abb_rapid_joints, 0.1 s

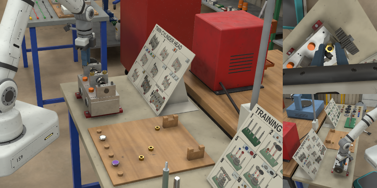R joints -90 27 101 0 52 -100, 60 531 150, 0 0 -100, -17 99 0, 23. Torso joints 491. Base. Camera 1043 -884 871, -40 80 -46, 89 46 2
MoveAbsJ [-89.9,27.0,101.0,0.2,51.8,-100.1], vmax, fine, tool0;
g_MoveTo 23.1;
Set_torso [491.3];
Set_base [0.0,0.0,0.0];

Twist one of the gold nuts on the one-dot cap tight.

MoveAbsJ [-89.8,27.0,100.9,0.3,51.9,-128.3], vmax, fine, tool0;
g_MoveTo 0.1;
Set_base [0.3,0.1,0.0];
